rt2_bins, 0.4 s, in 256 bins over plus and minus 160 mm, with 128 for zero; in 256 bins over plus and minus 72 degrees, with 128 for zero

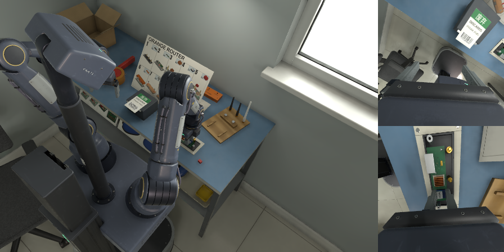R 426 -81 24, 0 0 -100, 100 -4 0, 22. L 279 300 213, 0 0 -100, 41 -91 0, 110. Base. Camera -245 -464 1119, 53 31 -79, 59 -80 8

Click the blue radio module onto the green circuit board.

0 128 128 126 128 128 128 169 128 128 128 128 128 128 0 128 128 128
